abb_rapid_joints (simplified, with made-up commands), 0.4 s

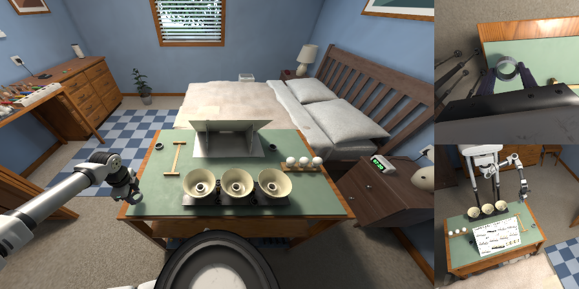R joints -104 103 105 114 84 71 -107, 530 345 79, 0 0 -100, 99 17 0, 48. Torso joints 665. Base. Head 0 45. Camera 251 0 659, 71 0 -71, 0 -100 0
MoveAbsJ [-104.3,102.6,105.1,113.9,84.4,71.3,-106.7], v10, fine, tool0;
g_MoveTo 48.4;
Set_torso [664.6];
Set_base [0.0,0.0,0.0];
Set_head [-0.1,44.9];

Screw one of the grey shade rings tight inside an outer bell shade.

MoveAbsJ [-105.0,108.5,91.6,121.7,74.8,79.0,-115.4], v300, fine, tool0;
g_MoveTo 38.5;
Set_torso [663.1];
Set_base [-0.1,0.0,0.0];
